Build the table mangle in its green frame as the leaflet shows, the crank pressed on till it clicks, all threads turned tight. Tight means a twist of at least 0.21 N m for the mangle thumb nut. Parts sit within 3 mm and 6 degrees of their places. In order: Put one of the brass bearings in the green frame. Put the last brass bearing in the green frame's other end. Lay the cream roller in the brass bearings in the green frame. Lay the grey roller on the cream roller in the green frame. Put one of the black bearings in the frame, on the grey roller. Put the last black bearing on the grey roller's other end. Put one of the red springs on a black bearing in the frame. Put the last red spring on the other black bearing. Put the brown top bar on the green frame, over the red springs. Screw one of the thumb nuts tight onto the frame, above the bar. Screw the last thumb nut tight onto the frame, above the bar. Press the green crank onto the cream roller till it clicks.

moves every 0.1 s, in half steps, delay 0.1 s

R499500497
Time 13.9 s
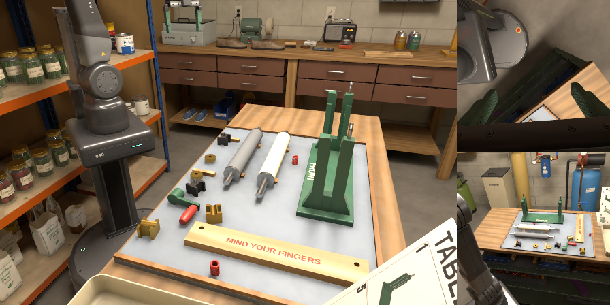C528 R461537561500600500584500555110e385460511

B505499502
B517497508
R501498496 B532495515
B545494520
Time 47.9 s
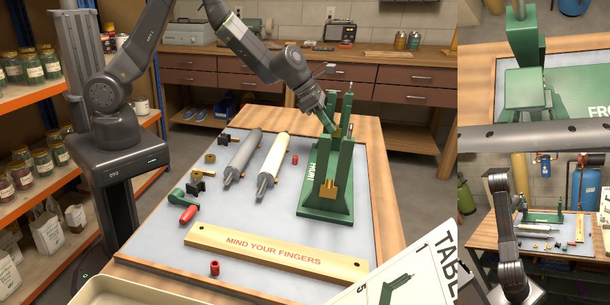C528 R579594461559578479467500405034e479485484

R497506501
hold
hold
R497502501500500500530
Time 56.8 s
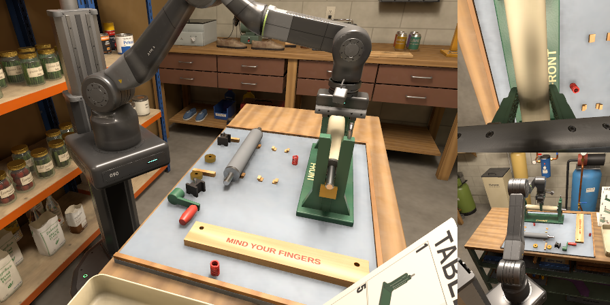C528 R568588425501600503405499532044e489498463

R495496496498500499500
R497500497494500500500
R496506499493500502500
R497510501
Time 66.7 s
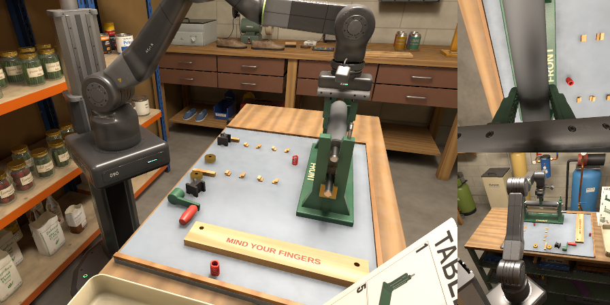C528 R568578425500600502406500533044e486495464

R497514503496500501500
R497508503
R497502501
hold
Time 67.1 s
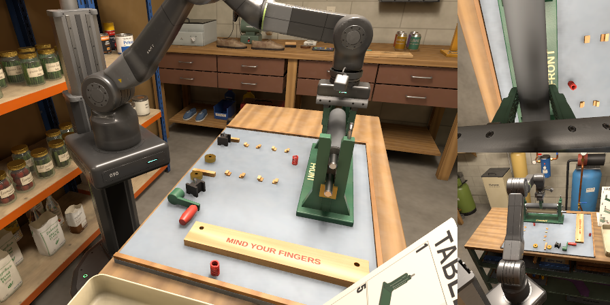C528 R568582425500600501406500533044e487496464

hold
hold
R497502501497500501511
hold
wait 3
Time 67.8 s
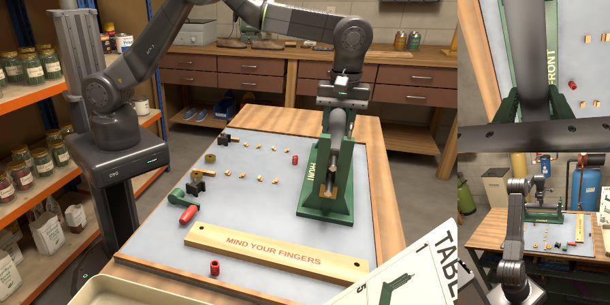C528 R568582425500600501406500533052e488497464

R496498499
R496488499
R496470501
R492448499500504500500
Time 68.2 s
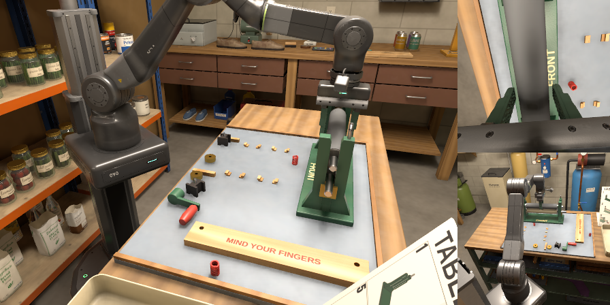C528 R568582425500600500405500533055e488496465

R484430498500508500500
R456440493500524500500
R417478488500548500500
R393510483500564500500
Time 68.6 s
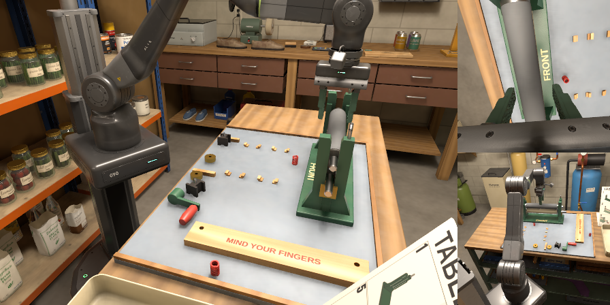C528 R563570425500600500409500541055e482491465

R388528486500568500500
R389536484500566500500
R391538485500566500500
R389536484500566500500
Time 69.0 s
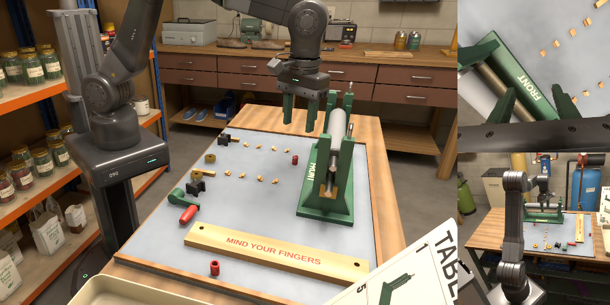C528 R537576421500600500444500583055e464477465

R389536484499566502500
R391536485499566502500
R391538485500566500500
R391538485500566500500
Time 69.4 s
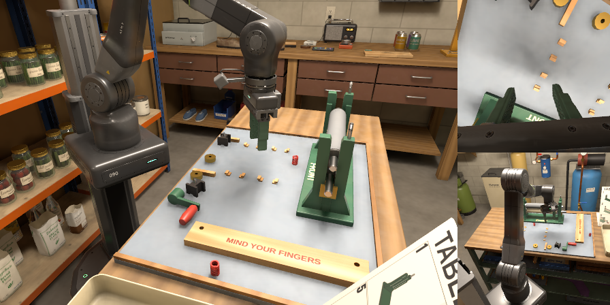C528 R514585417500600500492500600055e453472464

R391536485500566500500
R397534487499564502500
R405532487499558502500
R426526488500544500500
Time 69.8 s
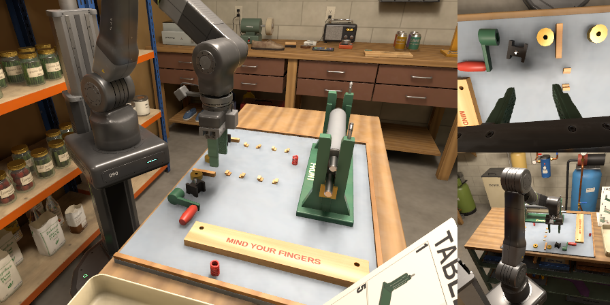C528 R491593414500600500540500592055e445469462

R448516492500530500500
R469508497499518502500
hold
R497500501
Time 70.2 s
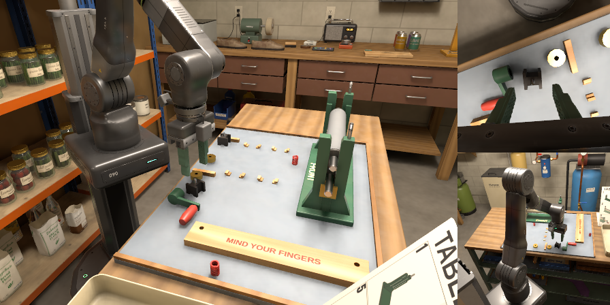C528 R481596412500600500557500582055e443468461

hold
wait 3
R500500500
hold
R500500500
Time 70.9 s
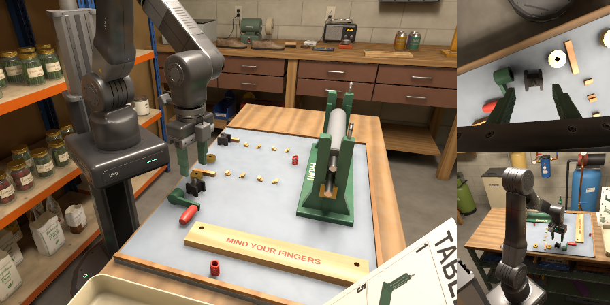C528 R481596412500600500558500582055e443469461

hold
hold
R499498502500500500489
hold
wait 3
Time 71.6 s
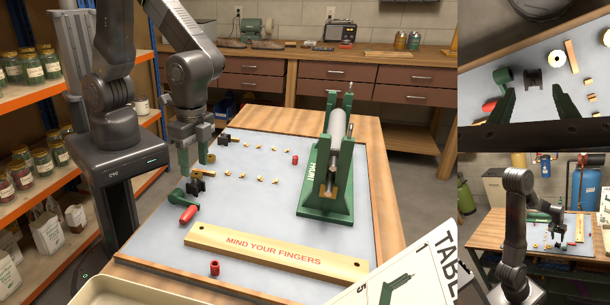C528 R481596412500600500558500582047e443469461

hold
R498502499
R498512499
R498526499501502498500
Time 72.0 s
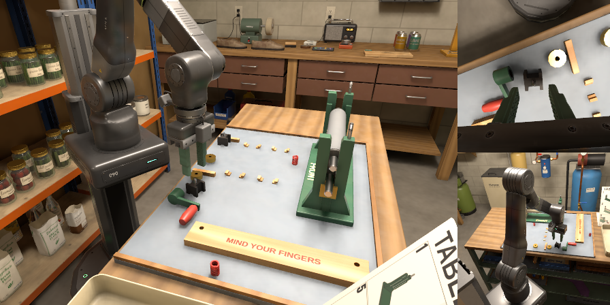C528 R481597412500600500558500582044e444469461

R497536501
R497540501
R499534502
R500524500
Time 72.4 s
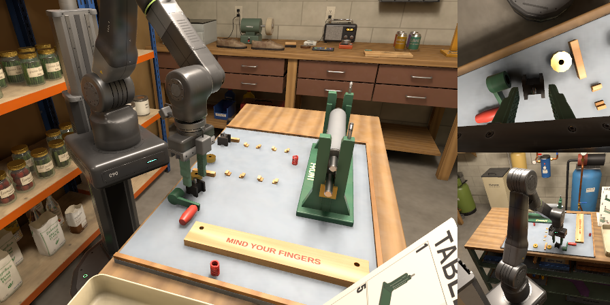C528 R481605412500600500558500581044e448471457

R497512501
hold
hold
hold
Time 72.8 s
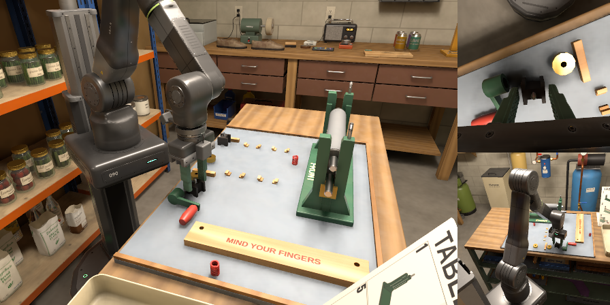C528 R481607412500600500558500581044e450473455

R500498500500500500487
hold
hold
R497500501
hold
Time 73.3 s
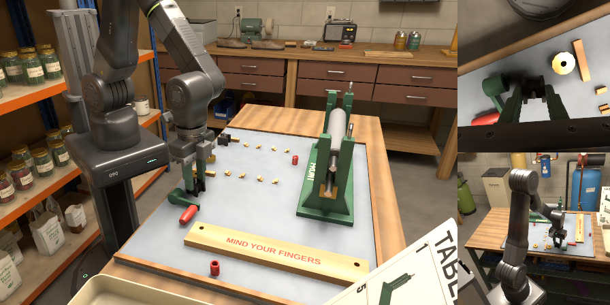C528 R481607412500600500558500581034e450473455

hold
R502490501500500500496
R509470499500498500500
R529448491500496500500
R557432484500494500500
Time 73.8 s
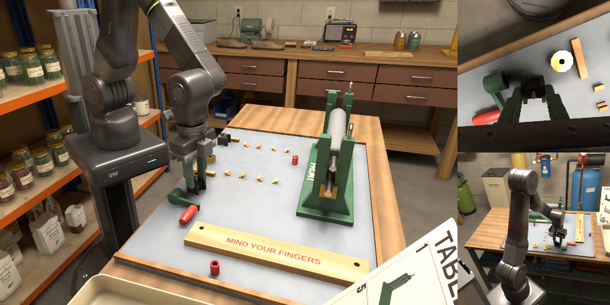C528 R482605412500600500558500582034e449472457

R580424478500490500500
R590422475500490500500
R590422475500490500500
R590422475500490500500
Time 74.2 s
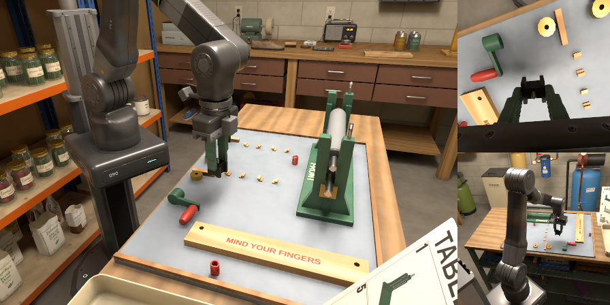C528 R498589407500600500553500585034e449471459

R592422473500490500500
R592422473501488498500
R590424473501488498500
R590422475498490499500
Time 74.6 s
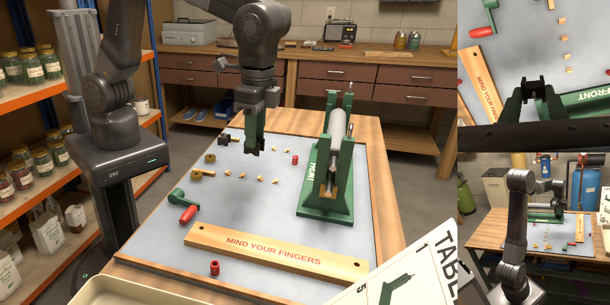C528 R519572401500600501545500589034e456475458

R592424473498490499500
R595426472501490498500
R595446470501490498500
R595476470500488500500
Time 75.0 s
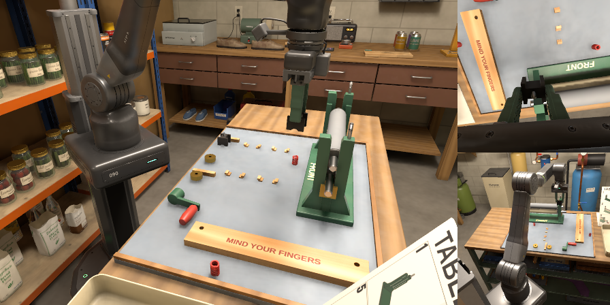C528 R542554394500600501538500593034e472487451

R576508476
R541532485499496497500
R511530493499498497500
hold
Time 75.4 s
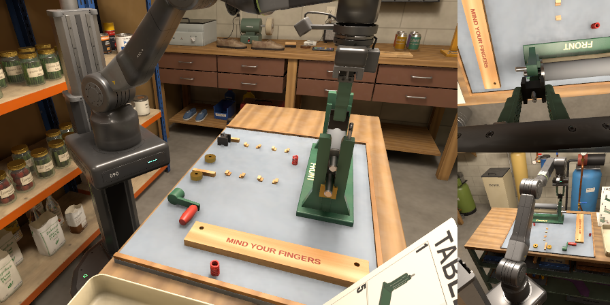C528 R556557390500600500533500595034e482498447

hold
R498500499
hold
R497504501
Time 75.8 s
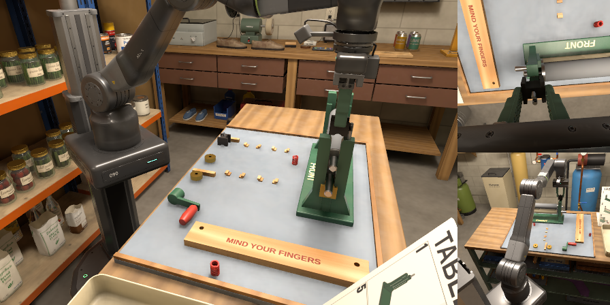C528 R556557390500600500533500595034e483499447

R496510501
R496516501
R498520499
R498524499
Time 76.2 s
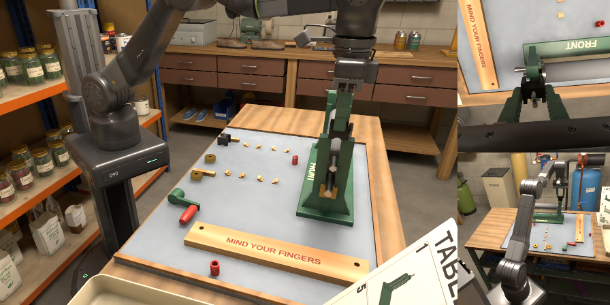C528 R555560390500600500533500595034e482499447

R496528499
R496528499
R498532499
R497530501
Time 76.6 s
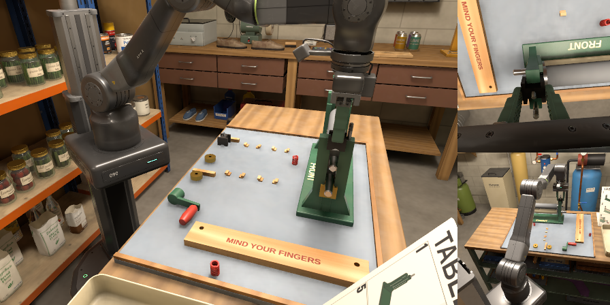C528 R556567390500600500533500595034e483499447

R497528501
R497522501
R497516501
R497510501
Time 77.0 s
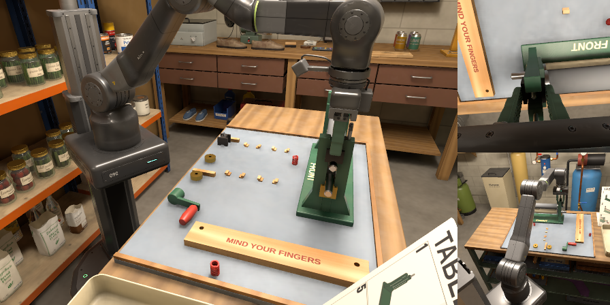C528 R556573390500600500533500595034e483500446

hold
hold
R497502501500502500514
hold
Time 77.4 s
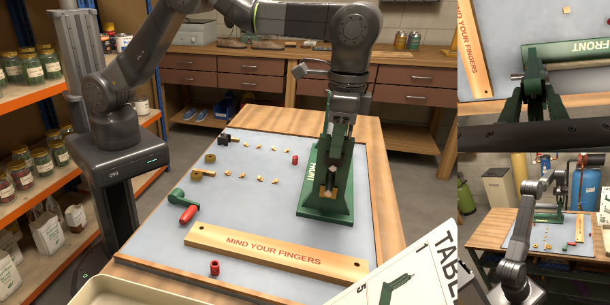C528 R556574390500600500533500594034e484500446

R497502501500500500500
hold
hold
hold
R496484501
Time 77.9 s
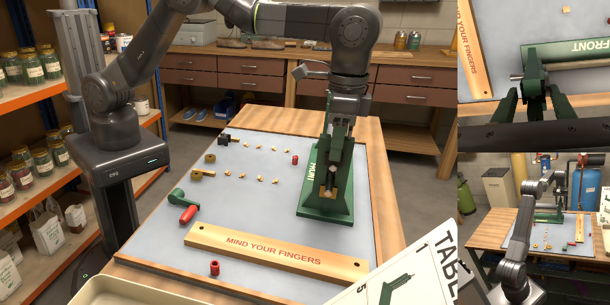C528 R556574390500600500533500594048e484500446

R496464499
R498440499
R497420501
R492416512500490500500
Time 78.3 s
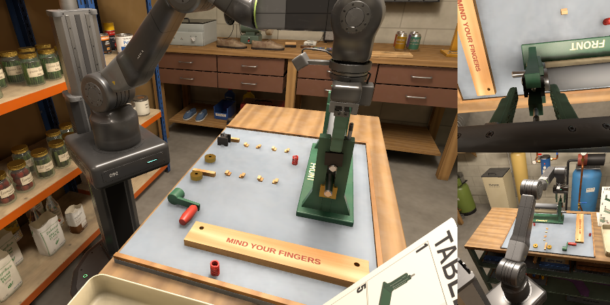C528 R556567389500600500533500594048e483499447

R479428529500472500500
R462460552500448500500
R447502579500422500500
R439534595500406500500
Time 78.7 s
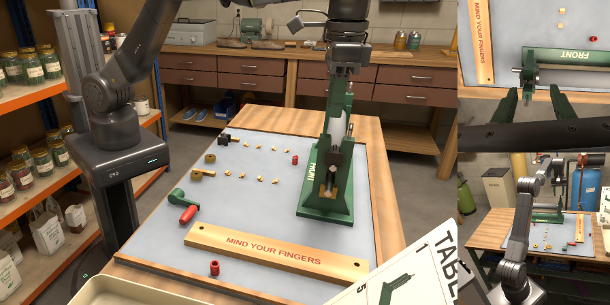C528 R552553396500600500512500599048e477491452

R435546598500402500500
R435550598500402500500
R436550596502402501500
R434550595502402501500
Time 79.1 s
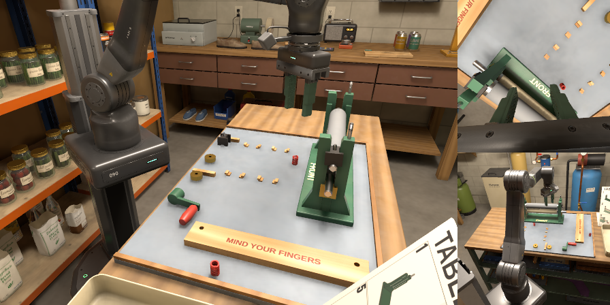C528 R539562417500600500443500582048e463477464

R434550595500402500500
R435550598500404500500
R436550596502404501500
R436550596502402501500
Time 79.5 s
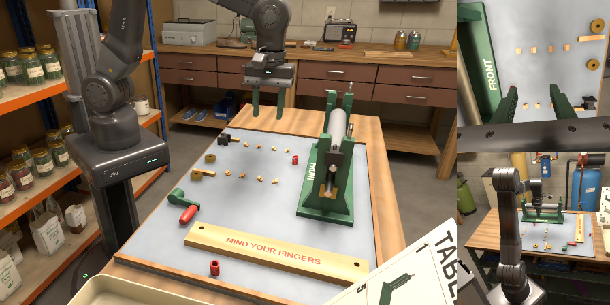C528 R525574438500600500403500523048e453470474

R436550596500402500500
R436548596501402498500
R436548596503404499500
R441548589502410501500
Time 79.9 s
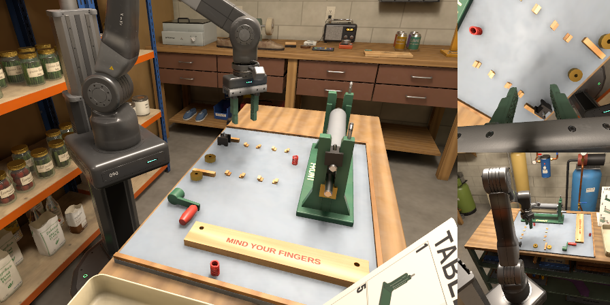C528 R511585459500600500413500450048e445466482

R446542581500418500500
R458534564500434500500
R470522542502454501500
R484512522502474501500
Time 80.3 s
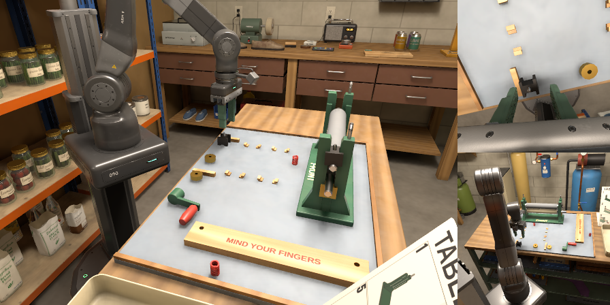C528 R500595477500600499458500409048e442465489

R493504508
hold
hold
hold
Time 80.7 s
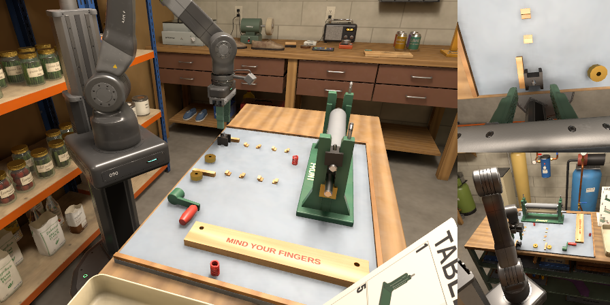C528 R498596480500600500468500405048e441465490

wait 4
R499512497
R499528497
R498538499
R498542499
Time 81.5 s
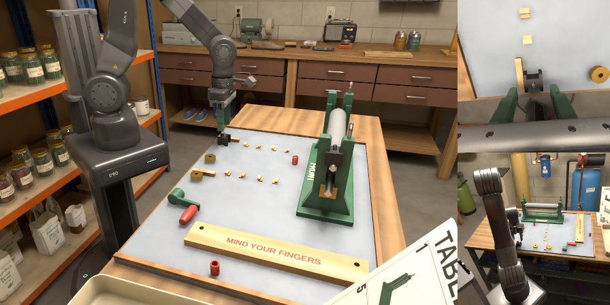C528 R498599480500600500468500405048e444466490

R498536499
R498526499
R498512499
hold
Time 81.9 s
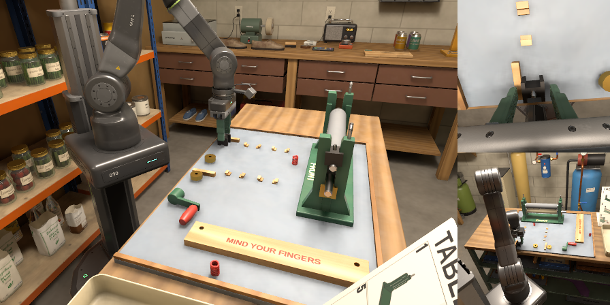C528 R498607480500600500468500405048e452469491

hold
R498498499499500497483
hold
R498500499500500500500
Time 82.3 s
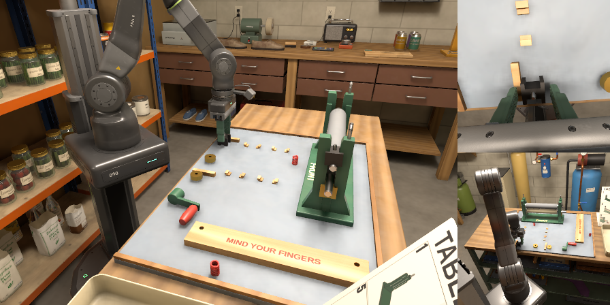C528 R498607480501600500468500405048e452469491

hold
hold
hold
R500496500
R505480498500500500496
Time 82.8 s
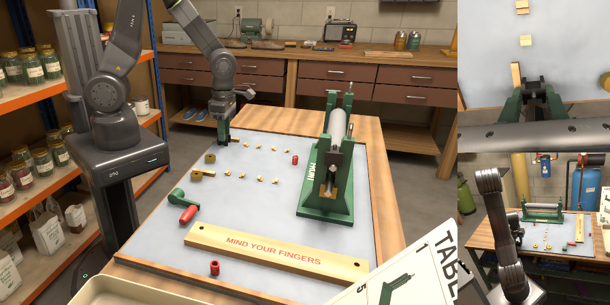C528 R498607480500600500468500405034e452469491

R515462495
R540446489
R565436485
R583434481
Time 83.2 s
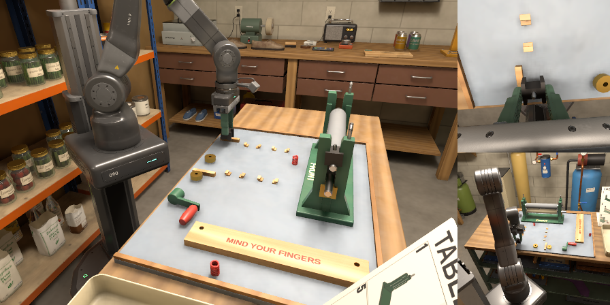C528 R503600478500600500468500405034e448467490

R590432479
R591432477
R591432477
R591430477
